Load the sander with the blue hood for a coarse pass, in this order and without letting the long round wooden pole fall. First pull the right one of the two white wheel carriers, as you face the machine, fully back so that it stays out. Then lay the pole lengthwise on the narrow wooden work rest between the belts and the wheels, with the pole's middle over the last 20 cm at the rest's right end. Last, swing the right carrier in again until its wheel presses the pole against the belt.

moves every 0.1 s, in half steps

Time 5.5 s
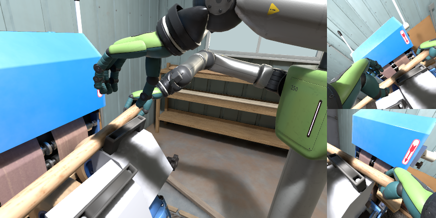C521 R481570389474589464404474507000t519553619i523562624m505537602r492535598l479538600e553528484 L486528338471595512587531461050t515486624i521420626m504420625r488420622l473418609e599506296

R498494502m501494491r500494492l502499500
R500482502494502502500i499489496m501494491r500494491
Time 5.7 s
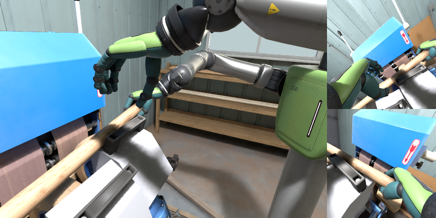C521 R481569389474589463404474506000t519553619i523562623m505535599r492531594l479538601e553528484 L486528338471595512587531461050t515486624i521420626m504420625r488420622l473418609e599506296

R500468504m501494491r500494491
R500450510492502504500 L502500500
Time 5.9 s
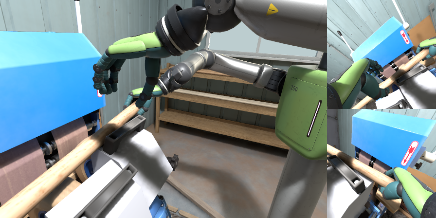C521 R481567390474590464404474507000t518552619i523562623m506535598r492528588l478538602e553527484 L486528338471595512587531461050t515486624i521420626m504420625r488420622l473418609e599506296

R500442520488504504500r500496491
R504450546484504506500r499496491
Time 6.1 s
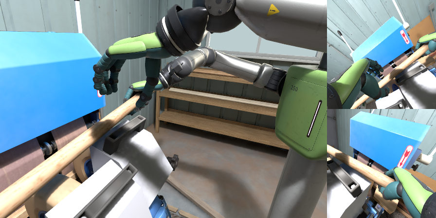C521 R481561392473589464404474508000t518552619i522561623m506535598r492527586l479538602e554524486 L486528337471595512587531461050t515486624i521420626m504420625r488420622l473418609e599506296

R503468572480504506500r498496491
R501490586482506506500r498496491
